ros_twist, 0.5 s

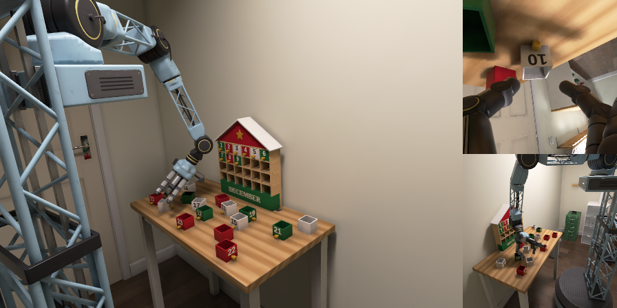R 525 267 83, -48 45 -76, -81 -55 18, 60, tips 0 -43 176, 30 123 158, 0 41 178, -30 125 157. Camera -294 -697 562, 78 57 -25, 57 -82 -7

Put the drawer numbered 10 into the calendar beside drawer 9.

twist: {linear: {x: -0.002, y: 0.005, z: -0.081}, angular: {x: 0.00, y: 0.00, z: -0.01}}
gripper: {position: 0.061}
thumb: {thumb_x: 0.000, thumb_y: 0.000, thumb_z: 0.000}
index: {index_x: 0.000, index_y: 0.000, index_z: 0.000}
middle: {middle_x: 0.000, middle_y: 0.000, middle_z: 0.000}
ring: {ring_x: 0.000, ring_y: 0.000, ring_z: 0.000}
